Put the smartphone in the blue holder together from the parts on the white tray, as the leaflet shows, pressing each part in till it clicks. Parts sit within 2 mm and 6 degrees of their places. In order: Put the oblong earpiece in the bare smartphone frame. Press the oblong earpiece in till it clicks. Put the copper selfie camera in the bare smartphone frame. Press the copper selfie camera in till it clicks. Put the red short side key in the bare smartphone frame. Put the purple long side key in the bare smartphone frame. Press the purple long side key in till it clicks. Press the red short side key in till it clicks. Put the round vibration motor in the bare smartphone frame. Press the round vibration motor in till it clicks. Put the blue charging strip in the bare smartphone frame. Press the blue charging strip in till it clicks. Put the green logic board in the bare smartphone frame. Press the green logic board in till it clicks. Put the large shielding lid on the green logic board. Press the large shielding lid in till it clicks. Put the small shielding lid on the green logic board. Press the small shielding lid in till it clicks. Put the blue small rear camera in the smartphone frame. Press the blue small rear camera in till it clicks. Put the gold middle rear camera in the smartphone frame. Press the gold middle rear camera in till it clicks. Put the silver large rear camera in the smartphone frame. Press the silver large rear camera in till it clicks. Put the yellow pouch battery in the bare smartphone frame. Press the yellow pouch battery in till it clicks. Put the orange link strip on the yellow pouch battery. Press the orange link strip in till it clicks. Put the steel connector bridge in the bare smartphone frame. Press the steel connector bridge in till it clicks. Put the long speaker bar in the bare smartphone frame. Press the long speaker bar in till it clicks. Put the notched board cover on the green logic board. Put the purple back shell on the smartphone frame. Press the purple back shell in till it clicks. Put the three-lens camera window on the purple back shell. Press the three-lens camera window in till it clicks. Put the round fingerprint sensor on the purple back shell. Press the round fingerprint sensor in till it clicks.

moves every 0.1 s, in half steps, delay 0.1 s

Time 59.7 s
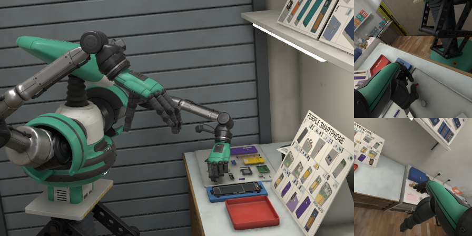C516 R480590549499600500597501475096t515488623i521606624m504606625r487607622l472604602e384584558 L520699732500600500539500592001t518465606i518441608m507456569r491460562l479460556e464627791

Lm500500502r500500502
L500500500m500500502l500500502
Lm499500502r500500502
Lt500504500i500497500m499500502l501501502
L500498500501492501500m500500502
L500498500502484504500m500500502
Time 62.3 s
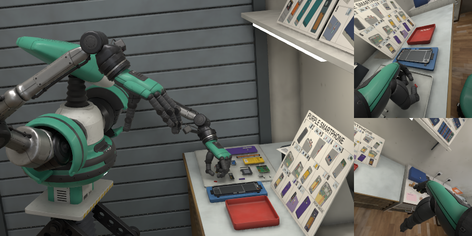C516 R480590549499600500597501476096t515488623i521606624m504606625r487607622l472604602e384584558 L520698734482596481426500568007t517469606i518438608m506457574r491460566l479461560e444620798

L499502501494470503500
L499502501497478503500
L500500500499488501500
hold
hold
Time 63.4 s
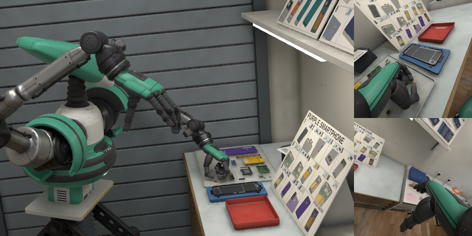C516 R480590549499600500597501475096t515488623i521606624m504606625r487607622l472604602e384584558 L520701734485595473412500548007t517469606i518438608m506457574r491460566l479461560e442618799

L500508500
hold
Li499499500
Lt500501501
hold
Lt500498501i500502500
Lt500496500i501505500
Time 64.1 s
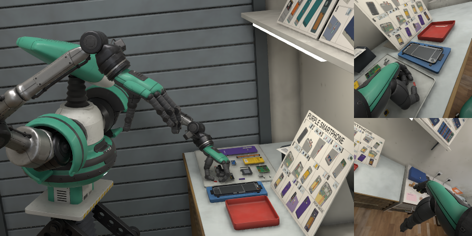C516 R480590549499600500597501476096t515488623i521606624m504606625r487607622l472604602e384584558 L520703734485595473413500548007t517469606i518437608m506457574r491460566l479461560e443619798

hold
Lt500496500i501505500
Li500505500
Li500505500
Lt500501500i500501500
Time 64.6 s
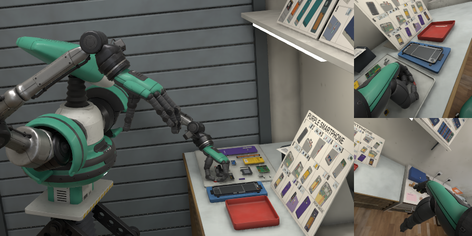C516 R480590549499600500597501476096t515488623i521606624m504606625r487607622l472604602e384584558 L520703734485595473412500548000t518466606i519443608m506457574r491460566l479461560e443619798

Lt500499498i500502498m500500499r499499499l500500498
Lt501497498i501503498m500500497r500500497l500500497
L500498500t500496498i501504498r500500497
L500494500m500500497r500500497l501500497
L500490500t500497499m500500497r500500497
L500486500t500498499i500503499m500500497l500499498
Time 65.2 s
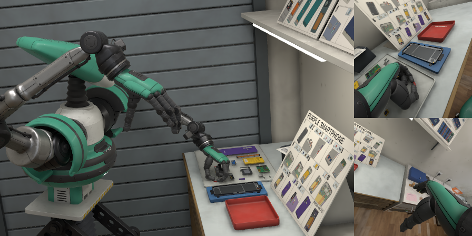C516 R480590549499600500597501475096t515488623i521606624m504606625r487607622l472604602e384584558 L520703734485595473413500548000t518466606i519444608m506457571r490460563l479461557e443619798

L500484500m500500497r500499498
L500484500501500499500m500500499
L499488499504504496500
L499494499510508492500
L500496497518514489500
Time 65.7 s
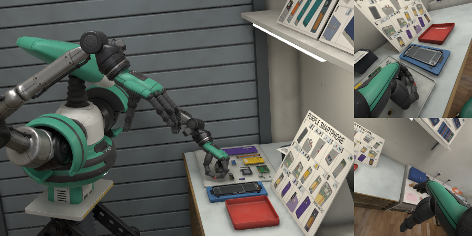C516 R480590549499600500597501475096t515488623i521606624m504606625r487607622l472604602e384584558 L520699734486596474413500549000t518466606i518444608m506457568r490459560l479460555e442618799

L498498496522518488500
L498498496523520483500
L498498496525522482500
L497496494523522481500
L496496496522522482500e496506502
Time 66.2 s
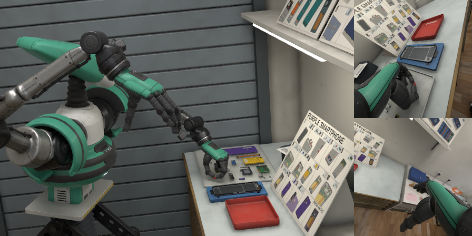C516 R480590549499600500597501475096t515488623i521606624m504606625r487607622l472604602e384584558 L520699734495600494422500562000t518466606i518444608m506457568r490459560l479460555e442617799

L496498499522520479500
L497498497522520479500
L494502497520520478500
L497500497520522478500
L496500499517522478500
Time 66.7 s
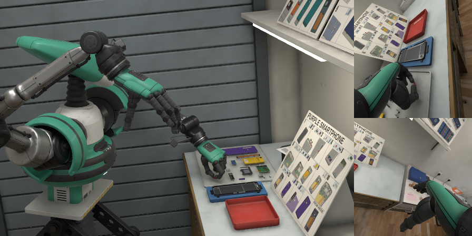C516 R480590549499600500597501475096t515488623i521606624m504606625r487607622l472604602e384584558 L520698734514598512434500575000t518466606i518444608m506457568r490459560l479460555e441617799

L497500500517520478500
L497502500517520475500
L496502499516522474500
L494502500513522474500
L496502502513520474500
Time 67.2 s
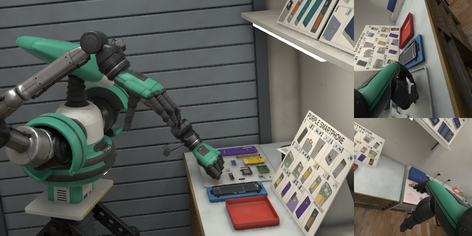C516 R480590549499600500597501475096t515488623i521606624m504606625r487607622l472604602e384584558 L520698734537590522450500587000t518466606i518444608m506457568r490459560l479460555e439617799

L496502502513520474500
L497502500511520473500
L496502502511522473500
L497502503510522471500
L497504503510522471500
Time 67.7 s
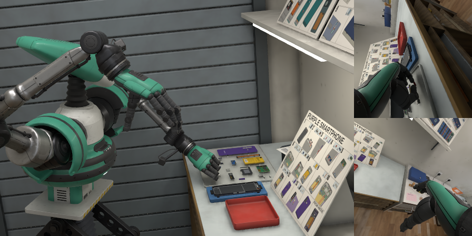C516 R480590549499600500597501475096t515488623i521606624m504606625r487607622l472604602e384584558 L520698734561576522467500594000t518466606i518444608m506457568r490459560l479460555e434617800

L497504503507520471500
L497502503505516477500
L499502501502512483500
L500502500502508491500
hold
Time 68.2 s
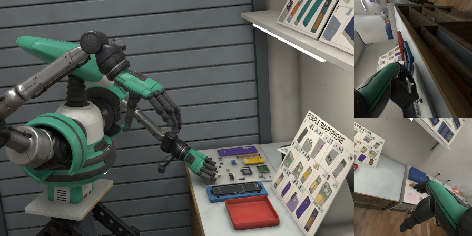C516 R480590549499600500597501476096t515488623i521606624m504606625r487607622l472604602e384584558 L520699734578560514482500598000t518466606i518444608m506457568r490459560l479460555e426625800

hold
hold
L500502500
L500506500
L500508500
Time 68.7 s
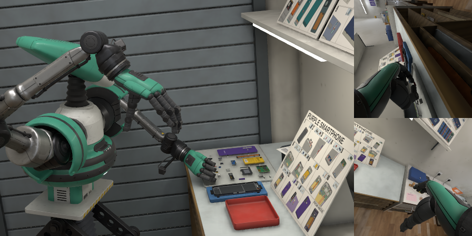C516 R480590549499600500597501476096t515488623i521606624m504606625r487607622l472604602e384584558 L520699734579559514483500599000t518466606i518444608m506457568r490459560l479460555e425625800

L500506500
L500504500
L500504500
hold
hold
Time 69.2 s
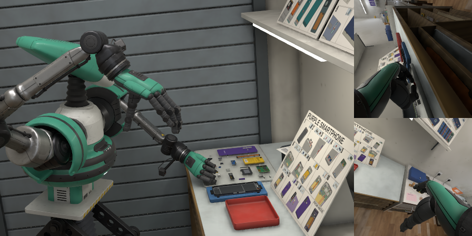C516 R480590549499600500597501476096t515488623i521606624m504606625r487607622l472604602e384584558 L520701734580559514483500599000t517466606i518444608m506457568r490459560l479460555e425627800

hold
hold
hold
hold
Lt500499500
